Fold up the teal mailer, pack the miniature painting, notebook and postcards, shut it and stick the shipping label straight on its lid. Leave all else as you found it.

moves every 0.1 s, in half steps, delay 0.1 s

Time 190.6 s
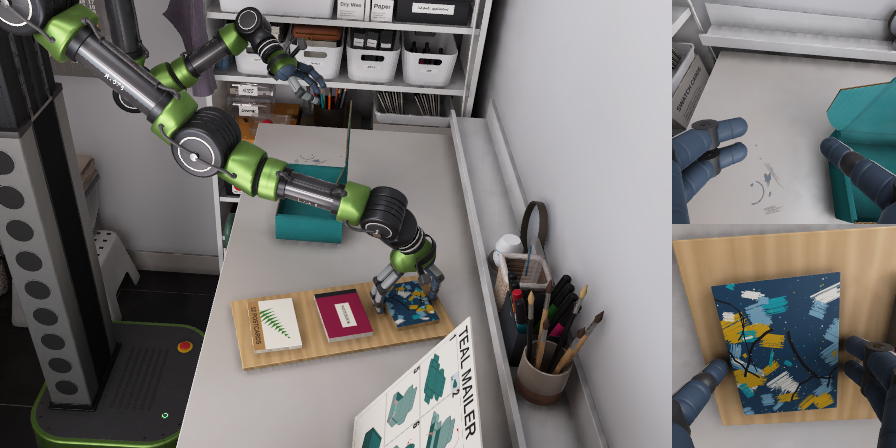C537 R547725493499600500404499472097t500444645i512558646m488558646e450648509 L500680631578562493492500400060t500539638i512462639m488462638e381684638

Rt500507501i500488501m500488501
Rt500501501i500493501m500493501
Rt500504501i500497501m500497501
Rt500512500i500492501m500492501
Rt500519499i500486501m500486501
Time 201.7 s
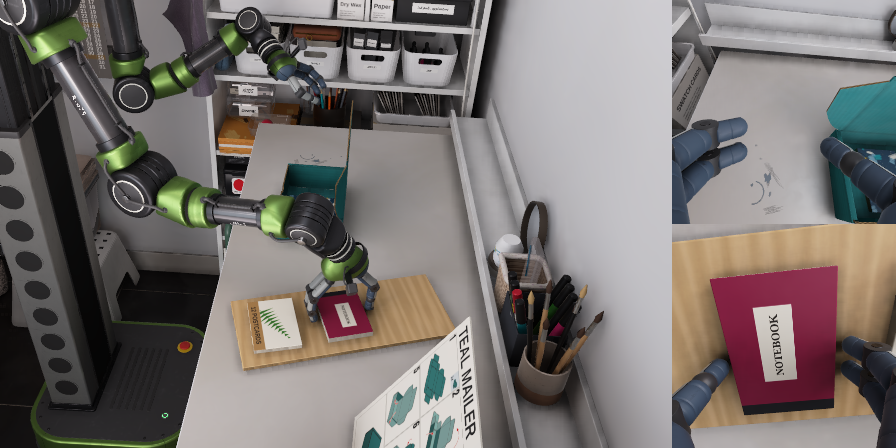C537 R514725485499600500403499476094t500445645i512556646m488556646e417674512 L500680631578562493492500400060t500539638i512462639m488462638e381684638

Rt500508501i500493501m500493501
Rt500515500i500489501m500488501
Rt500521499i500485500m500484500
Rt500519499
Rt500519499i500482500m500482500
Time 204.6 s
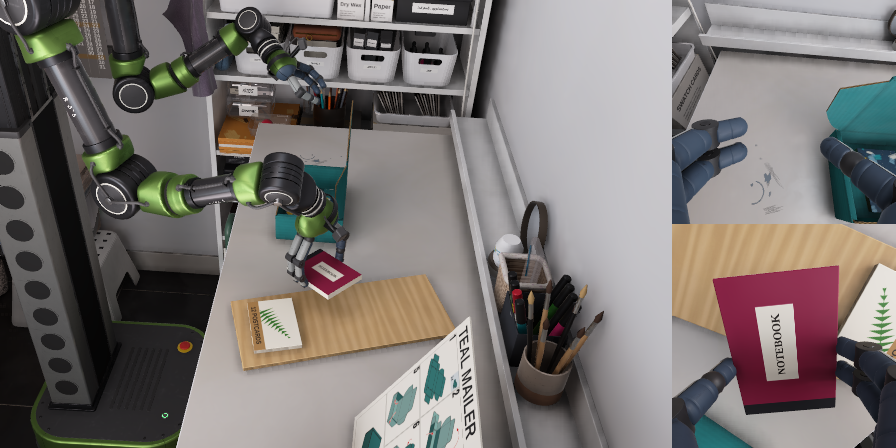C537 R502708498511599493429503429082t500451645i512550647m488550647e406679517 L499680631578562493492500400060t500539638i512462639m488462638e381684638

R438488579486410486500
R448490587489420491500
R458492596493436498500
R474492611498460510500
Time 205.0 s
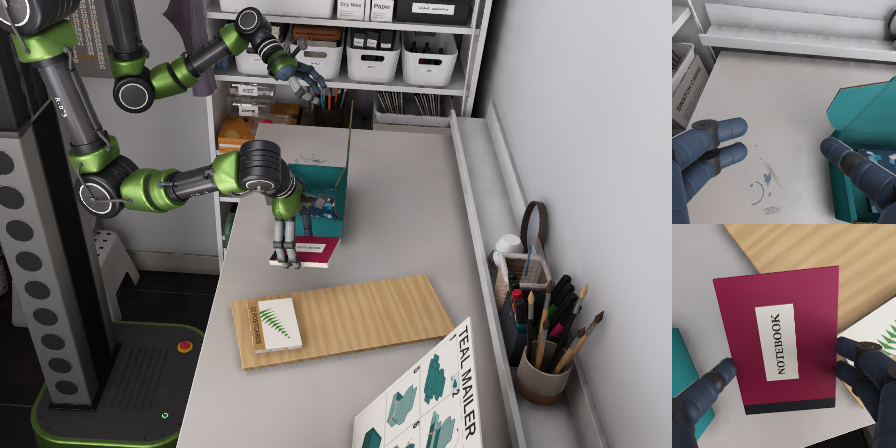C537 R492707511523597493474499403082t500451645i512550647m488550647e397682522 L500680630578562493492500400060t500539638i512462639m488462638e381684638

R490494624503480519500
R505496635505492525500
R513498639506498526500
R517498640506500526500
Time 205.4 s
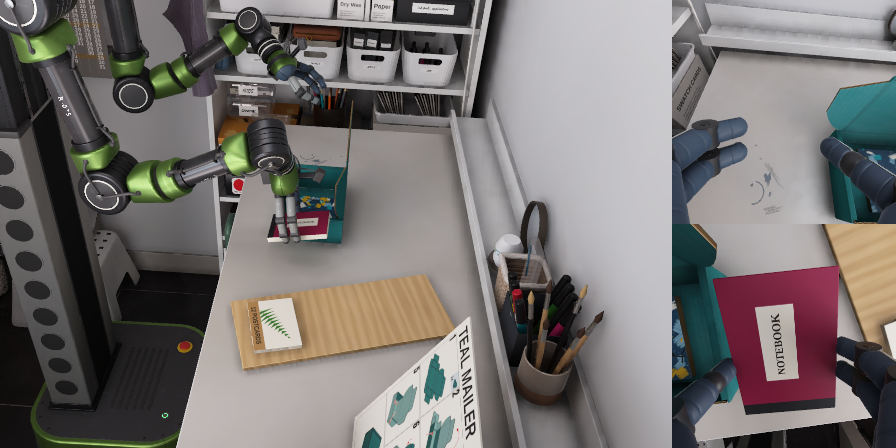C537 R489706532516599496492497400082t500451645i512550647m488550647e399682525 L500680631578562493492500400060t500539638i512462639m488462638e381684638

R517498640508500525500
R517502640506500519500
R517508638
R515524619
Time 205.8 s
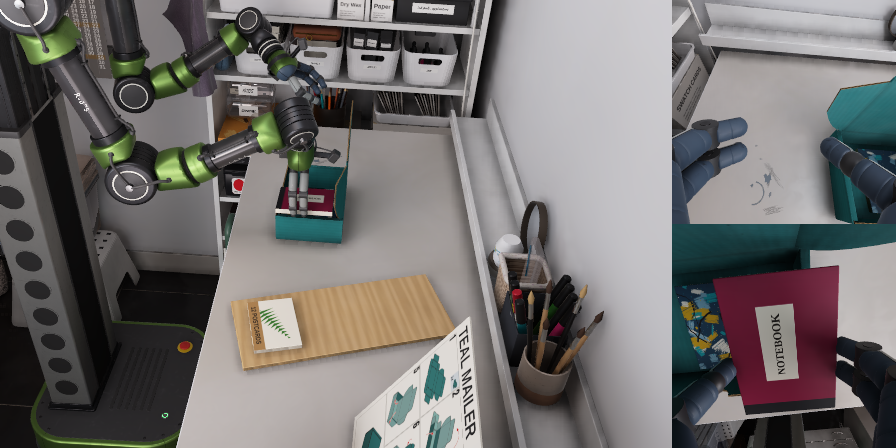C537 R492706556501600499493499400082t500451645i512550647m488550647e409679531 L500680631578562493492500400060t500539638i512462639m488462638e381684638

R513540592
R510562555
R507576523
R505572503
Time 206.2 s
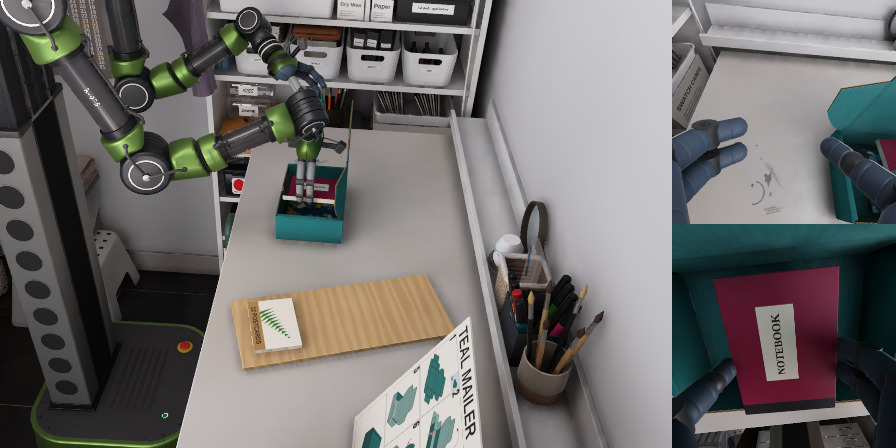C537 R495713574499600499493499400082t500451645i512550647m488550647e412677536 L500680631578562493492500400060t500539638i512462639m488462638e381684638

R503556497t500515499i500488500m500487500
R502530499t500505500i500496500m500496500
R499512498t500499500i500501500m500501500
Rt500498500i500502500m500502500
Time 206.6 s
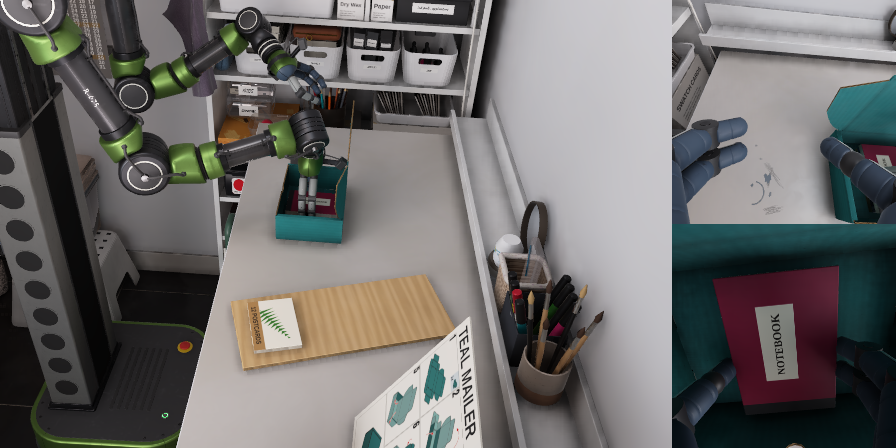C537 R496723574499600500493500400083t500450645i512551646m488551646e412677536 L500680631578562493492500400060t500539638i512462639m488462638e381684638

Rt500497500i500503500m500503500
Rt500496500i500504500m500504500
Rt500492500i500506500m500507500
Ri500504500m500504500
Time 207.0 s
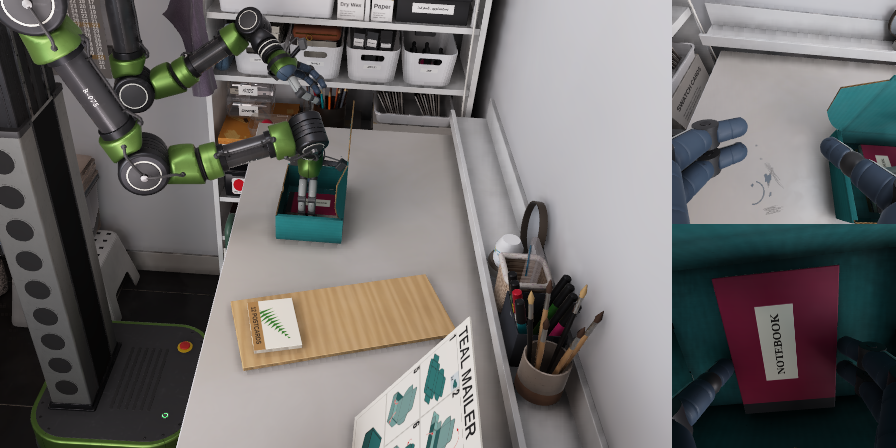C537 R496724574500600500493500400091t500446645i512555647m488555647e411678536 L500680631578562493492500400060t500539638i512462639m488462638e381684638

Rt500496500
hold
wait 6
R493454501
R486414496t500498500i500503500m500502500
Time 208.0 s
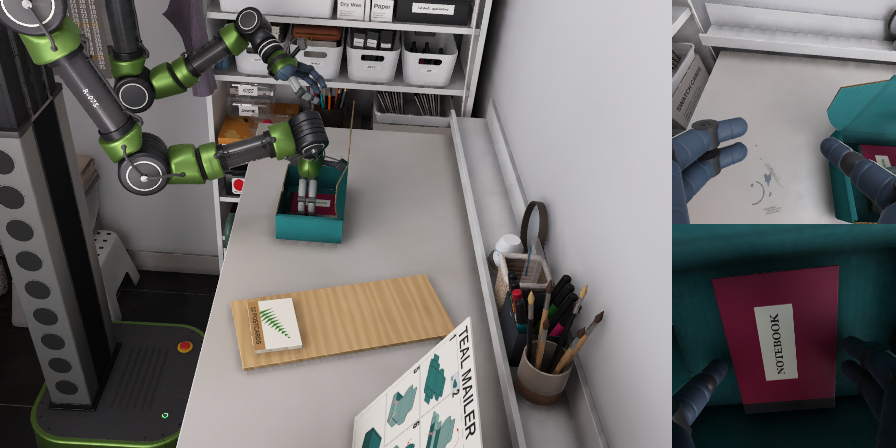C537 R496724574500600500493500400100t500441645i512557647m488558647e411678536 L500680631578562493492500400060t500539638i512462639m488462638e381684638

R481398477
R480416449i500502500
R481448413
R482472386499500498500
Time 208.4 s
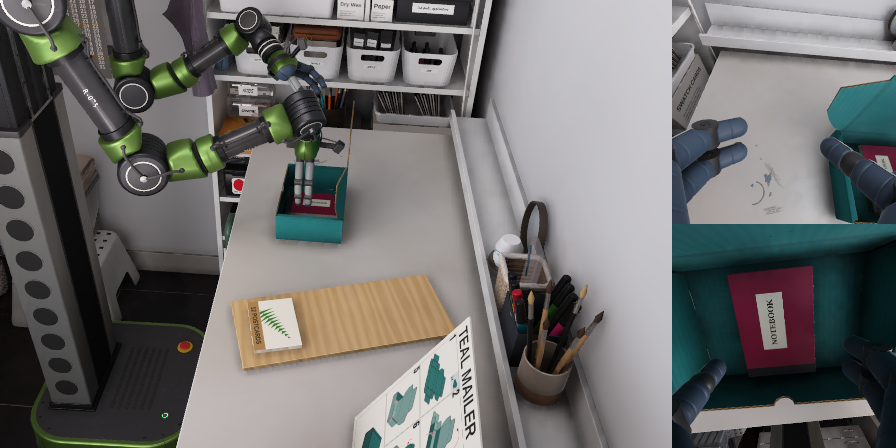C537 R494709571500600500493500400103t500439645i512560647m488559647e411678535 L500680631578562493492499400060t500539638i512462639m488462638e381684638

R478490372498500491500
R473496370496500480500
R468498370494500474500
R465500372492502470500
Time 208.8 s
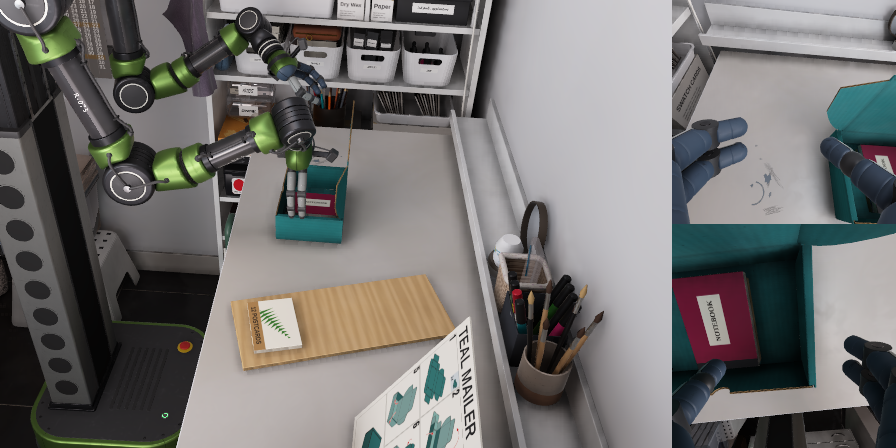C537 R491706551505600500492500400103t500439645i512560647m488560647e405680529 L500680631578562493492500400060t500539638i512462639m488462638e381684638

R466502371492506470500
R469506371494514474500
R476510370499542490500
R482514371508572503500
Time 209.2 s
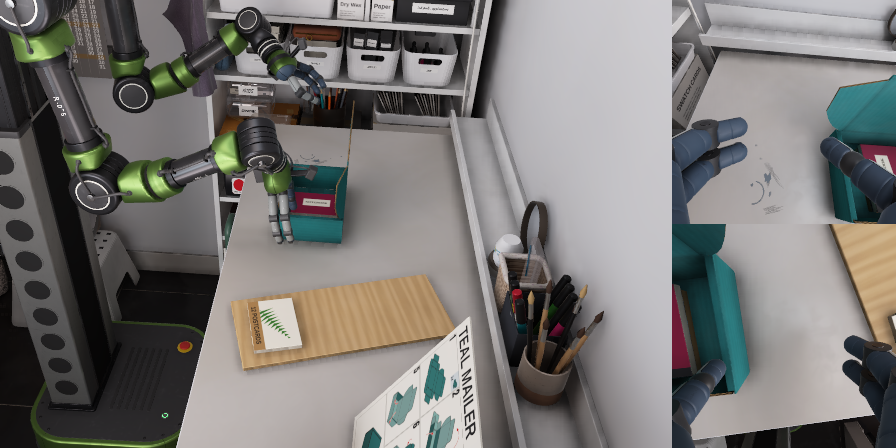C537 R485706528523597496489499401103t500439645i512560647m488560647e391683525 L499680631578562493492499400060t500539638i512462639m488462638e381684638

R488518369513594512500
R491520369516602515500
R491520369516604515500
R491520369516604515500
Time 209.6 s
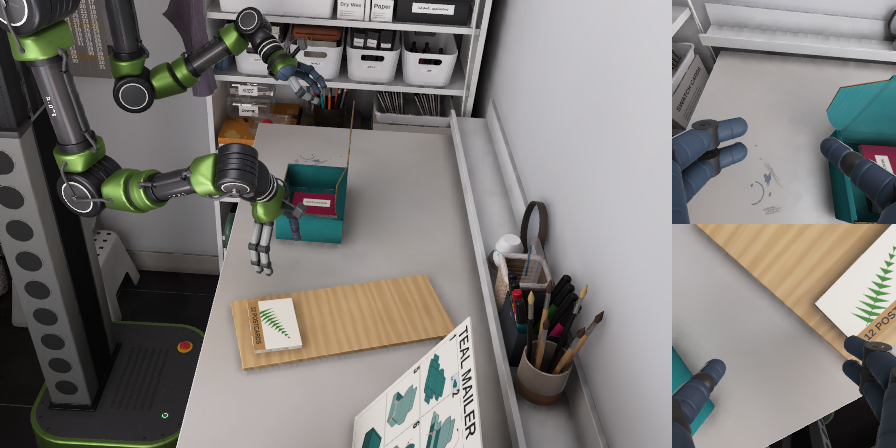C537 R483709505515599493444503417103t500439645i512560647m488560647e388683523 L500680631578562493492500400060t500539638i512462639m488462638e381684638

R491522369516604515500
R491520376516598515500
R496514412510570512500
hold
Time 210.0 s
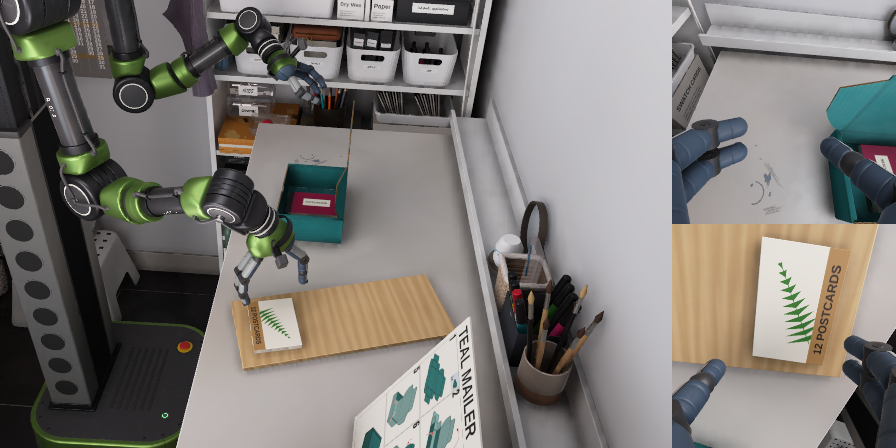C537 R481713483503600498407502464103t500439645i512560647m488560647e392683519 L500680631578562493492500400060t500539638i512462639m488462638e381684638

hold
R498498501499504498500
hold
R498498501
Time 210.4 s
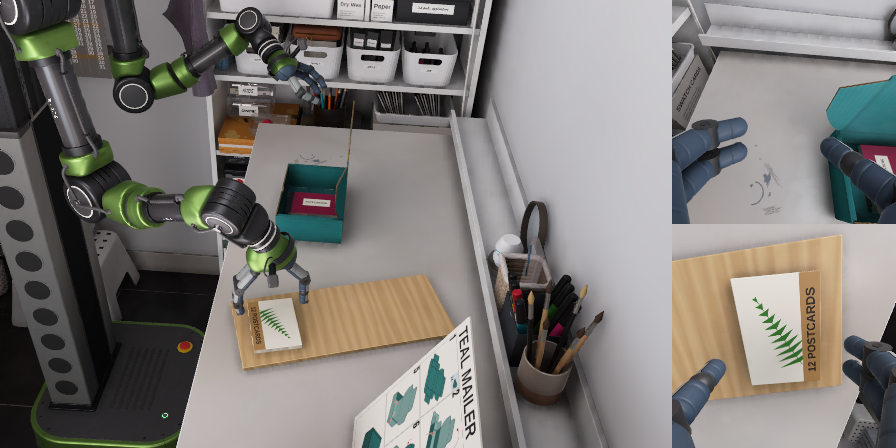C537 R481714477500600501402500480103t500439645i512560647m488560647e393682518 L500680630578562493492500400060t500539638i512462639m488462638e381684638

R498504501
R498530501
R500558503
R500566503
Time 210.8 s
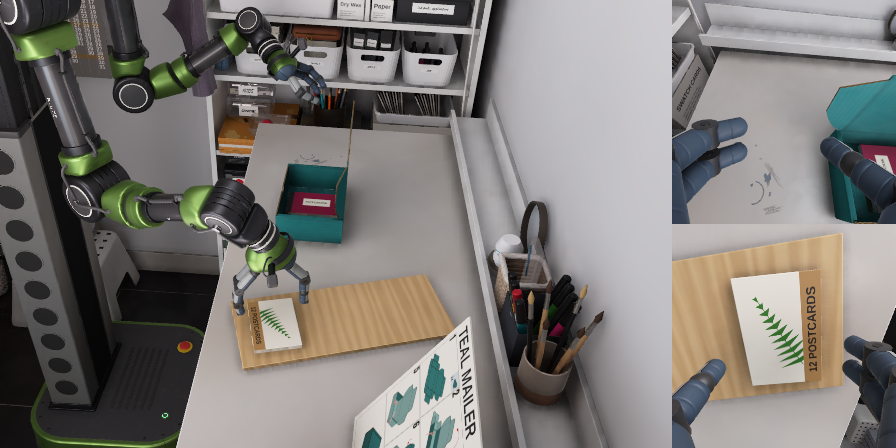C537 R481716477500600500402500480103t500439645i512560647m488560647e393682518 L500680630578562493492500400060t500539638i512462639m488462638e381684638

R498556501
R498532501
hold
Rt500505500i500495500m500496500
